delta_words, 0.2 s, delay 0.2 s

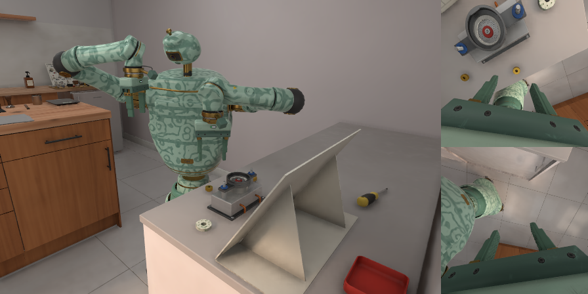R -296 198 957, 0 100 1, -25 1 -97, 65. L -20 317 830, 0 100 -1, -99 0 -12, 68. Base. Camera 447, 1 32 95, 100 -2 0

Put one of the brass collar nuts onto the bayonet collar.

R right 0 L left 9 down 65 away 7 ccw 5 tipleft 1 close 14 B500500500
